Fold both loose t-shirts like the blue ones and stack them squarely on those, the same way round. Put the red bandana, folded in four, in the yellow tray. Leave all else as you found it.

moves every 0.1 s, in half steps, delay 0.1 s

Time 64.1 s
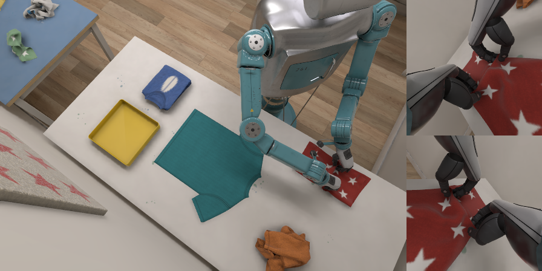C570 R622796297500600500595500469000t517543620i520558624m504556623e538733338 L639796318500600500447500585000t517457620i521442624m504442623e660765401

Rt502516493m500494498 Lt501484494i499515495m500506499
Rt502519492i500484494m501493498 Lt502481492i499517494m500507498
Rt503521490i500482492m501492497 Lt502478489i499519492m501508497
Rt503523489i500481492 Lt502477488i499520491m501509496
Ri500480491m500491496 Lt502476488i499521491
hold
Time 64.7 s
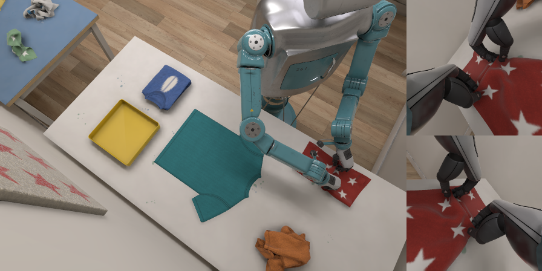C570 R622796297500600500595500469000t516544621i517558624m505555624e538733338 L639796318500600499447500585000t517457621i520442624m504444624e660765401

Rt503523488
Lt501475487m500509497
hold
Lt501474487
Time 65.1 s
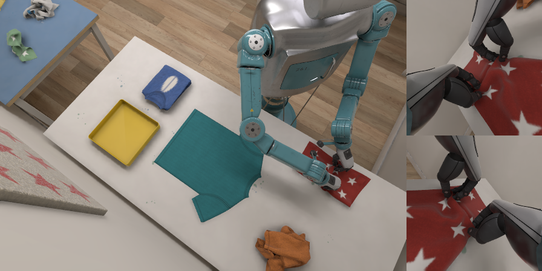C570 R622796297500600500595500469000t516544621i516558624m504554624e538733338 L639796318500600500447500585000t518457622i528445624m504446624e660765401

Lm500508496
Li492519491
Lm501509496
R501496498 L502500501t502474486i493521490
R499490498 L501494502i497524489
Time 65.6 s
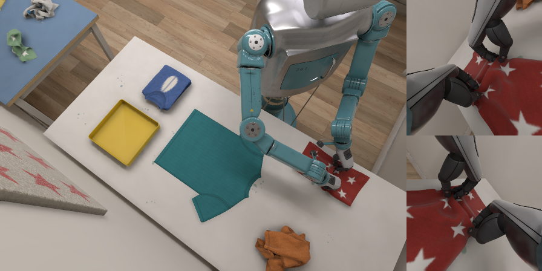C570 R622796297500600500595500469000t516544621i516558624m504554624e538732338 L639796318500600500447500585000t516456622i522442625m504446624e660765401

R499482498 L501484502
R500474500 L500474500t502474486
R500464500 L500466500
R501458498 L500460500
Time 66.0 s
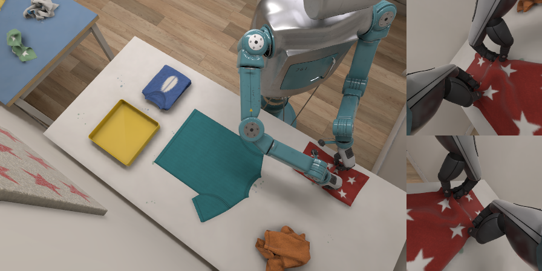C570 R622791297500600500595500469000t516544621i516558624m504554624e537730337 L639791318500600500447500585000t517456622i523442626m505447624e660765400

R501454498 L500458500
R501456498 L500458500
R501462498 L500464500
R500472500 L502474501
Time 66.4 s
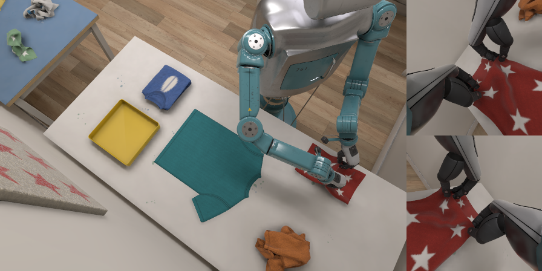C570 R622783297500600500595500469000t516544621i516558624m504554624e535727335 L639782318500600500447500585000t517456622i523442626m505447624e660763397

R500484500 L502488501
L500496500
hold
hold
R500490500e495490497 L499492502499500498500
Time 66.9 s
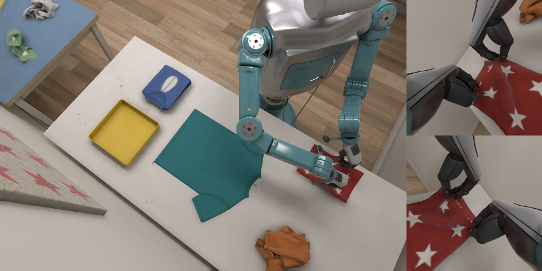C570 R622781297500600500595500469000t516544621i516558624m504554624e535726335 L639780318500600500447500585000t517456622i523442626m505447624e660763396

R500478500497500497500e491486496 L499480502497500497500
R498468499495500495500 L500468500495500495500
R496460499494500492500 L500460500496502493500e506488483
R496450499494500490500 L499452502494502490500e508486479
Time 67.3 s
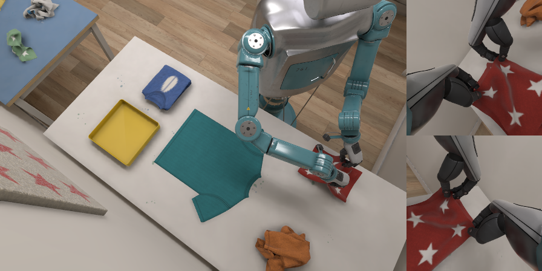C570 R622776297503600497595497469000t516544621i516558624m504554624e532723334 L639775318503600497447504585000t517456622i523442626m505447624e660761394

R496444499492502490500 L499444502492502490500
R496440501492502490500 L499440502492502490500
R496440501492502490500 L500442500492502490500
R496446499492504490500 L500448500492502490500
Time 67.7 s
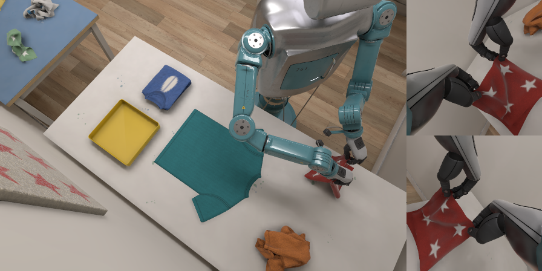C570 R622764297510599492594488469000t516544621i516558624m504554624e527720334 L639764318510599492449512585000t517456622i523442626m505447624e660758390

R496454499492504490500 L498454499492504490500
R494462500492504492500 L500462500492504490500
R494468500492506492500 L501468498492506492500
R494470500492508492500 L502472499494508492500
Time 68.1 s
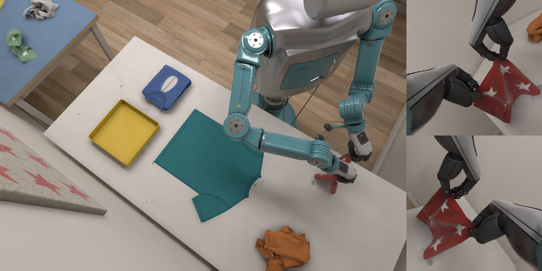C570 R621754297517598486592480467000t516544621i516558624m504554624e522719334 L639754317517597485452521585000t517456622i523442626m505447624e661755387

R494472500494512492500 L503472497494510492500
R491474502494514492500 L505474495494514492500
R491476502494516492500e482496504 L506476493494516492500
R491478504493518494500 L506478493493518494500
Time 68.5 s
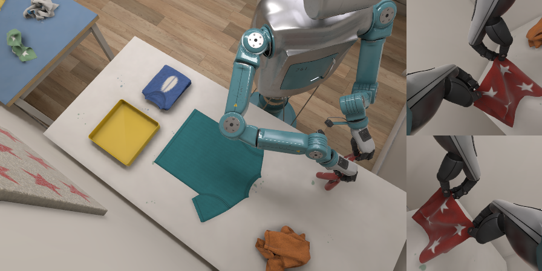C570 R620748297521596479588472460000t516544621i516558624m504554624e519719335 L639748316521596479461528588000t517456622i523442626m505447624e664754385

R491478504493522496500 L506478491493520494500
R491480504493524496500 L509480490493524494500
R490482506493524494500 L509482488493524496500e536494503
R490486506493526496500 L509486488493526496500
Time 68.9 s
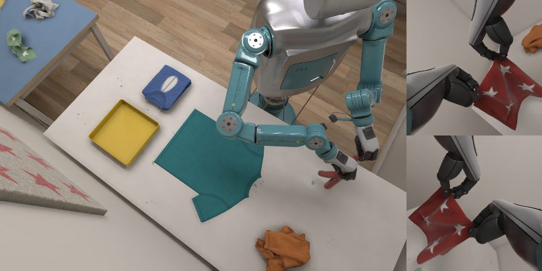C570 R618744298521594471579467449000t516544621i516558624m504554624e518720336 L641744314521593471477534591000t518456622i523442626m505447624e670753386

R490488506495530497500 L508488486495528497500
R492490508495530497500 L508490486494528498500t502474486e546492508
R494492509494528498500i503479491 L508492486494528498500
R496494507496524499500 L507496487496526499500
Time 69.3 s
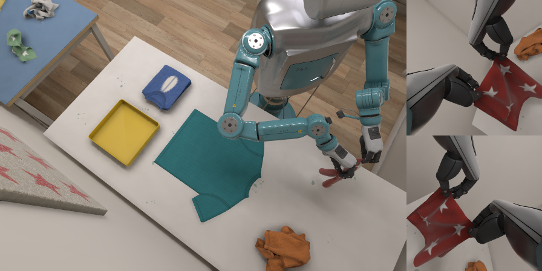C570 R616741299517592464566462435000t516544621i517558624m504554624e521723336 L642741311517592463495538592000t518456622i523442626m505447624e678751387

R496496507498520499500t501523488m501492496 L507498487498522499500
R496500507498516499500t499524488i494481492 L505500489498516499500
R499500504498512501500 L502500492498512499500
R499500502m500494497 L503500497
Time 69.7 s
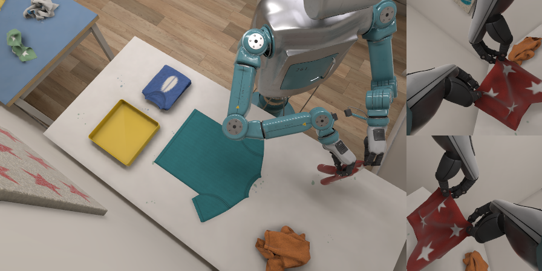C570 R616741300512591460556460427000t521544621i530555624m505551623e525724336 L642740308512591460509539591000t518456622i523442626m505447624e682751389

R500500500500502500500t499525487m500493497 L502500499
Rt499526487
Ri490482492
hold
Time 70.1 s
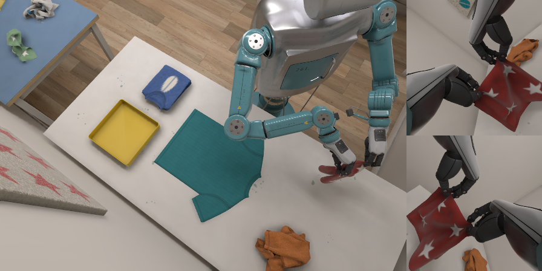C570 R616740300511591459555460427000t521544622i530555625m505551623e525724336 L642740308511591459511540591000t518456622i523442626m505447624e682751389

Rt499526486i489481491m500492496
hold
Ri490480491
hold
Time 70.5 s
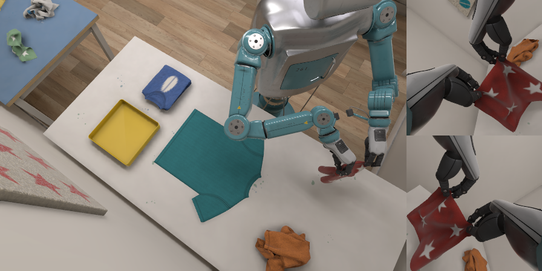C570 R616740300511591459555460427000t520545622i528556625m505550623e525724336 L642740308511591459511540591000t518456622i523442626m505447624e682751389

Ri493478490
Ri495477489
Rt501526486
hold
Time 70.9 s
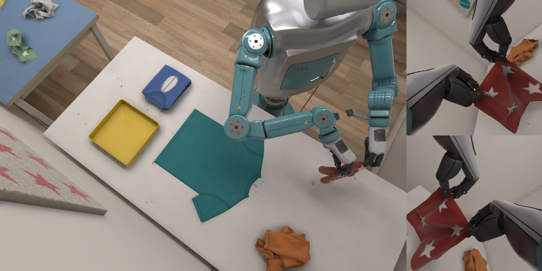C570 R616740300511591459555460427000t519545622i523557626m505550623e525724336 L642740308511591459511540591000t518456622i523442626m505447624e682751389

Rm500492496
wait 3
B499498496
B496492488
B492483478
B488475468
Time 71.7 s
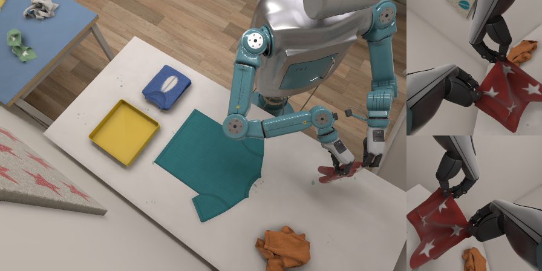C570 R611741300510591459553461425000t519545622i524557626m505550623e518724339 L638741307510591459513540591000t518456622i523442626m505447624e677751386

B484468458
B481461449
B478456442
B475452435
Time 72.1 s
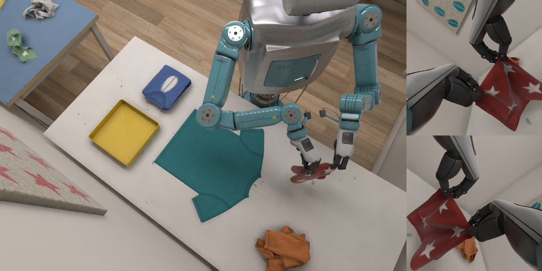C570 R575741303504591458543461419000t519545622i524557626m505550623e486724355 L603741306504591458525540588000t518456622i523442626m505447624e650751379

B472448430
B470445426
Lm500508496 B469443423
B469442421
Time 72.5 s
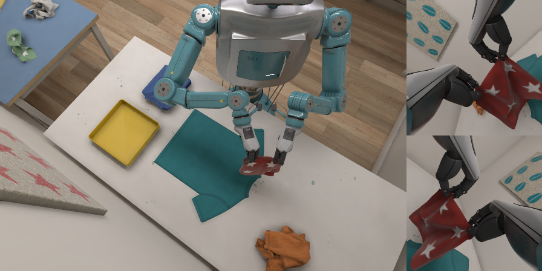C570 R521741317495591458524460411000t519545622i524557626m505550623e444724389 L548741314495591458544539581000t518456622i523442626m505447624e610751375

B469442421
B470443423
B471446427
B473449431
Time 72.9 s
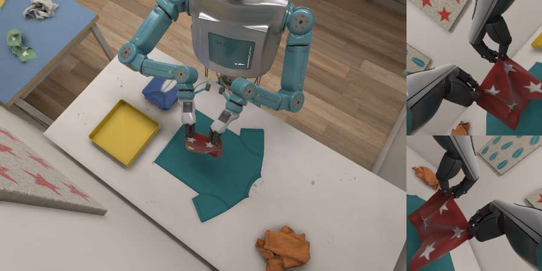C570 R466741346486591460502460408000t519545622i524557626m505550623e410724433 L492741336486591460562539568000t518455622i523442626m504448624e567751380

B475453436
B478458443
Li496525488 B482464452
Lt501474486 B486470461
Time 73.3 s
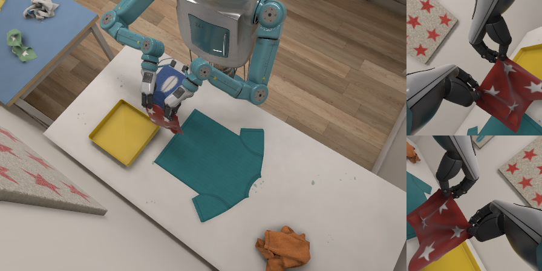C570 R430740377479591464485460409000t519545622i524557626m505550623e391724470 L454740363479591464573539555000t518455622i523442626m504448624e537751391

B489477470
B493485480
B497493490
hold
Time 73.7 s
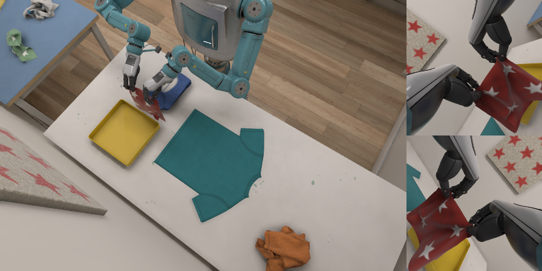C570 R416740393476591466478460411000t519545622i524557626m505550623e386724485 L438740377476591465578540549000t518455622i523442626m504448624e526751396

hold
hold
hold
hold
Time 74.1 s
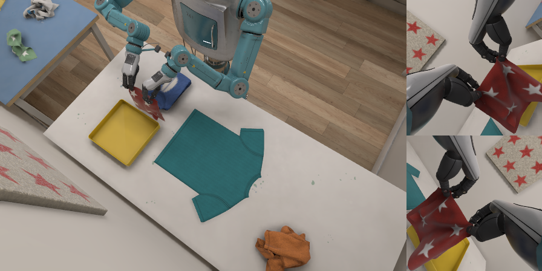C570 R416740392476591466478460411000t519545622i524557626m505550623e386724485 L439740376475591466578540549000t518455622i523441626m504448624e527751396

hold
R500500500 L500500500
hold
hold
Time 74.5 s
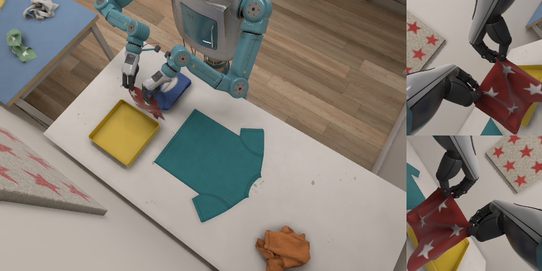C570 R416740392475591466478460411000t519545622i524557626m505550623e386724485 L438741376475591466578540549000t518455622i523441626m504448624e526751396

hold
hold
hold
hold
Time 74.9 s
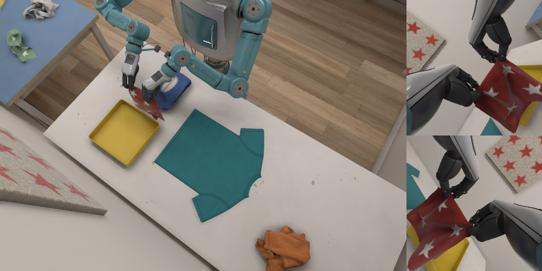C570 R416741392475591466478460411000t519545622i524557626m505550623e386724485 L438740376475591466578540549000t518455622i523442626m504448624e526751396

hold
hold
hold
hold
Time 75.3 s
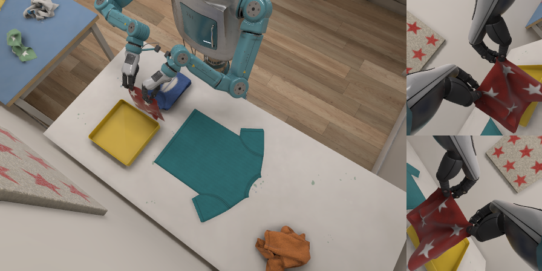C570 R416741392475591466478460411000t519545622i524557626m505550623e386724485 L438740376475591466578540549000t518455622i523442626m504448624e526751396

hold
hold
hold
hold
hold
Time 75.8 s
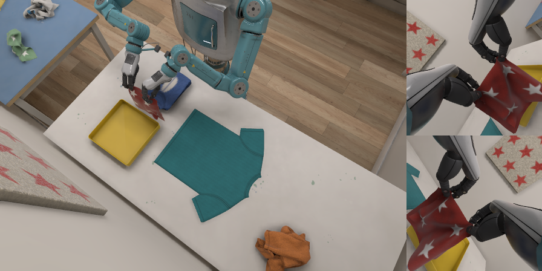C570 R416741392475591466478460411000t519545622i524557626m505550623e386724485 L438740376475591466578540549000t518455622i523441626m504448624e526751396

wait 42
L499500498
R492500496 L492500496
R483500490498500501500 L483500490498500501500
R471500484 L474500485
R465500479498498501500 L465500479498500501500
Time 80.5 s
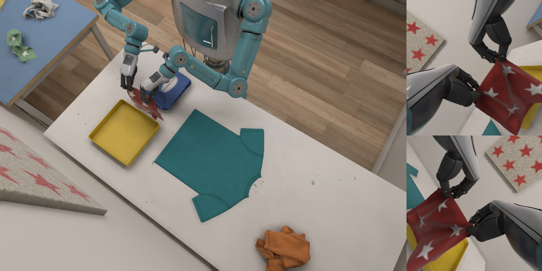C570 R413741390475590465478460411000t519545622i524557626m505550623e386724486 L435741374475590465577540549000t518455622i523441626m504448624e524750396

R455500473 L454500474498500501500e480472483
R447500469497500502500 L445500469497500502500e479462475
R445500466 L444500464e481458474
R447500465497500502500 L445502466497502502500e477464482
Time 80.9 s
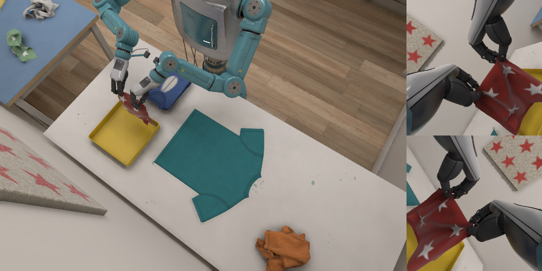C570 R402741384474590464479458412000t519545622i524557626m505550623e385723486 L424741368475590464577541549000t518455622i523441626m504448624e519743392

R448500464497500502500 L449502465495502504500e474472492
R451502464495500504500 L449502465
R453502463 L451500464498500504500
R455502463496500501500 L453502463496500505500
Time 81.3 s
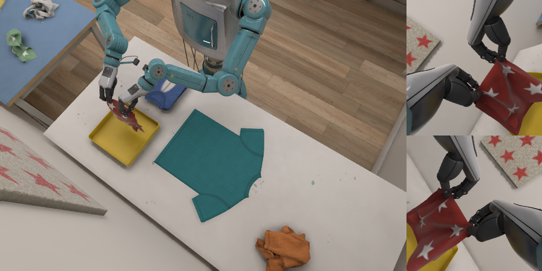C570 R391741376472588462479456412000t519545622i524557626m505550623e386721484 L414741360473588462576544547000t518455622i523441626m504448624e513737391

R459502461494500502500 L456502460
R460504460495500504500 L459504461497502502500
R462506458 L462504458495502504500
R465508459497500502500e514490472 L465508459495500504500
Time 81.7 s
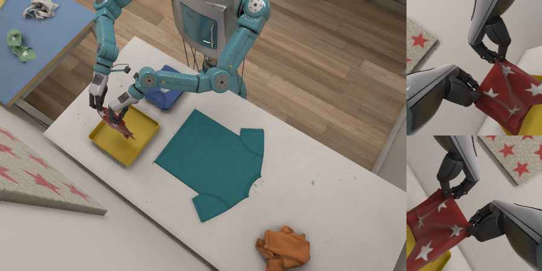C570 R383742367471587460480454414000t519545622i524557626m505550623e388721479 L405742352471587460576546546000t518455622i523441626m504448624e506732393

R466516461495500504500e516494471 L465516459495500504500
R466524461495500504500e520500470 L466524461
R470532463495500504500e525506469 L468532464497500502500e472472509
R474534465 L471532467496500505500e472468509
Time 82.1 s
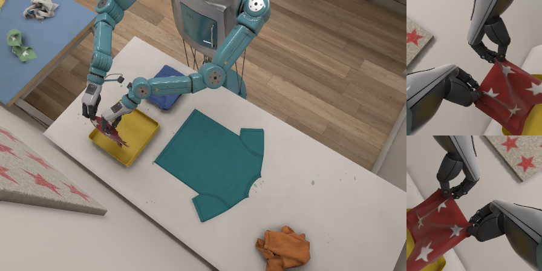C570 R376746359470585458481451415000t519545622i524557626m505550623e393720473 L398747343470586458575548545000t518455622i523441626m504448624e500727395

R479530471497500502500 L477530472e473468510
R482524479497500502500 L481526477497502502500e471468514
R487520485 L485520483e473472515
R491514487498502501500 L489512488498500501500
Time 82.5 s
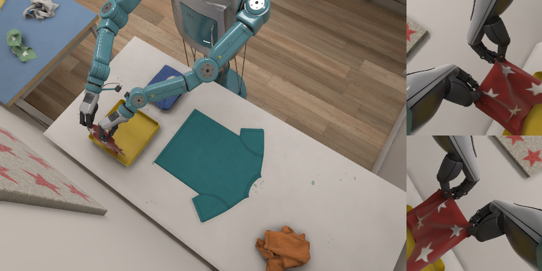C570 R372752354469584456481450416000t519545622i524557626m505550623e397720468 L393752338468584456574551544000t518455622i523441626m504448624e494720397

R495506494 L495506494
hold
hold
R500500500
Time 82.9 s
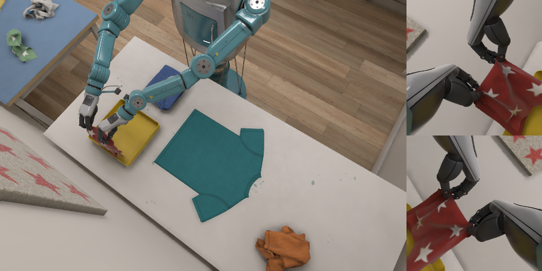C570 R371753353468584456481449416000t519545622i524557626m505550623e399720466 L393753337468584456574551544000t518455622i523441626m504448624e492719399

hold
hold
hold
hold
